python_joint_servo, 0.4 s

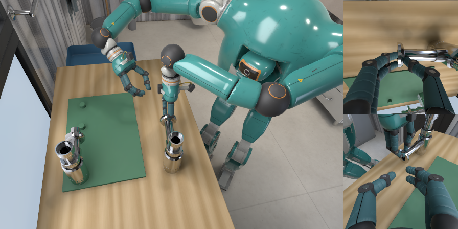R joints 8 79 7 103 -47 75 -174, 378 -325 906, 5 83 -56, 100 -5 1, 21, tips 0 -20 146, 12 19 146, -12 19 146. L joints 105 -3 -68 68 -109 99 130, 395 -199 868, 11 9 -99, 75 64 14, 8, tips 0 13 145, 12 -12 146, -12 -12 147. Torso joints 433. Base. Camera 853 57 1508, -56 -30 -77, -55 83 7
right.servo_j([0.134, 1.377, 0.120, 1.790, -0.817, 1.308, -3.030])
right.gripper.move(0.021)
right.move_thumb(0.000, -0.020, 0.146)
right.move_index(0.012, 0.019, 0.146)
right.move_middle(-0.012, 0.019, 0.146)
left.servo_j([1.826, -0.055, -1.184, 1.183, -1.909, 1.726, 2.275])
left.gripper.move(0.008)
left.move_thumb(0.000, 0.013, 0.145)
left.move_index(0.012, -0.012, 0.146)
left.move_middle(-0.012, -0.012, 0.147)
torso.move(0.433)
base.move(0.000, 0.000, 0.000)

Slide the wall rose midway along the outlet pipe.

left.servo_j([1.817, -0.003, -1.183, 1.195, -1.905, 1.722, 2.235])
left.gripper.move(0.000)
left.move_thumb(0.000, 0.001, 0.140)
left.move_index(0.012, -0.002, 0.142)
left.move_middle(-0.012, -0.002, 0.143)
